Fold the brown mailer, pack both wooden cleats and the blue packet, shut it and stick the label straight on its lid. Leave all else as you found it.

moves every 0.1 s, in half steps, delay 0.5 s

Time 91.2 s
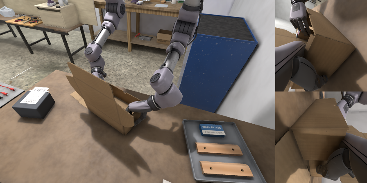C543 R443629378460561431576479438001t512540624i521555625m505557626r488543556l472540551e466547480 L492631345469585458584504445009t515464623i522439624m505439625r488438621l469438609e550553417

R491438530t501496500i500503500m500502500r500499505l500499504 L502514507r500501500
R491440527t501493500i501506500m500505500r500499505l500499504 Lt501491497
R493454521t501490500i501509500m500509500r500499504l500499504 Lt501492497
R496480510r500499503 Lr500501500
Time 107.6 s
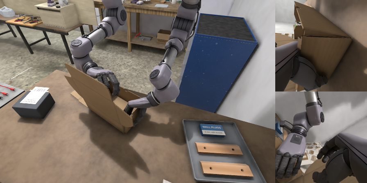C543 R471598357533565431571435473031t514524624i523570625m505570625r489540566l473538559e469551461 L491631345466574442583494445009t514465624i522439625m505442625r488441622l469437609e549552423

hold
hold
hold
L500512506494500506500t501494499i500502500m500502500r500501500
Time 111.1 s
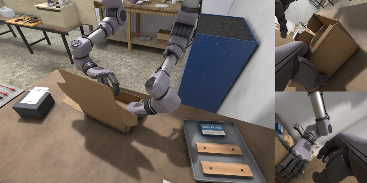C543 R471598357533565431571435473031t514524624i523570625m505570625r489540566l473538559e469552461 L492631346477596482585510448007t515464624i521441625m505443626r488443622l469437609e546554408

R483500486 L484500485 B490504500
R480500483 L478500485 B489505500
R481500482 L478500482 B488506500
R480500481 L480500481 B487506500
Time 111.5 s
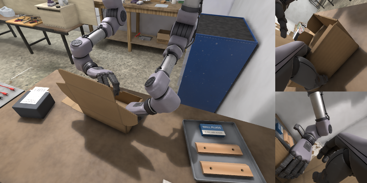C543 R471598357533565431571435473031t514524624i523570625m505570625r489540566l473538559e468552462 L492631346477596482585510448007t515464624i521441625m505443626r488443622l469437609e546554408

R477500481 L478500479t500494499i500501499m500504498 B486506500
R474500481 L476500479 B486506500
R474500478 L474500478 B485506500
R474500478 L474500478 B485507500
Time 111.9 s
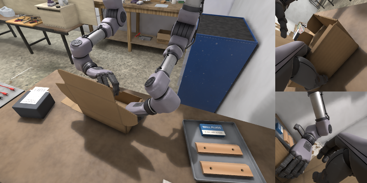C543 R471598357533565431571435473031t514524624i523570625m505570625r489540566l473538559e468553462 L491631346477596482585510448007t515464624i521441625m505443626r488443622l469437609e546554408

R474500478 L473498479 B484507500
R474500478 L474500478 B484507500
R474500478 L474500478 B484507500
R474500478 L474500478 B484507500
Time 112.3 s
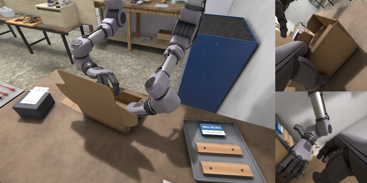C543 R470598357533565431571435473031t514524624i523570625m505570625r489540566l473538559e468554462 L492631345477596482585510448006t515464625i521442625m505444626r488443622l469437609e547554407

R473500476 L473500476 B484507500
R473500479 L474500478 B484507500
R474500478 L474498478 B485507500
R477500478 L476500479 B486507500
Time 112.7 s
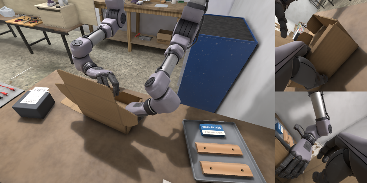C543 R470598357533565431571435473031t514524624i523570625m505570625r489540566l473538559e468555463 L491631346477596482585510448006t514464625i521442625m505444626r488443622l469437609e548552406

R477498478 L476500479 B486506500
R477500481 L477498481 B486506500
R477502483 L478500482 B487506500
R478500482 L480500481 B488506500
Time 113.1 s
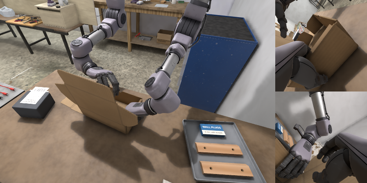C543 R471598357533565431571435473031t514524624i523570625m505570625r489540566l473538559e468554463 L492631346477596482585510448006t514464625i521441625m505443626r488443622l469437609e549551405

R481500482 L481498482 B489505500
R483500486 L483500483 B490504500
R484498488 L484500488 B490504499
R487498488 L487500488 B492503499
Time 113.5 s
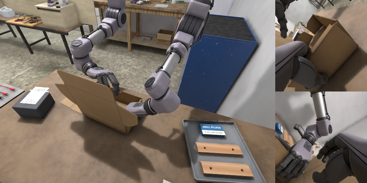C543 R470598357533565431571435473031t514524624i523570625m505570625r489540566l473538559e468554462 L491631346477596482585510448006t514464625i521441625m505443626r488443622l469437609e550548403

R488500489 L489500492 B493503500
R489500492 L490500490 B494503500
R491500495 L493500493 B495502500
R496502496 L496500496 B497501500
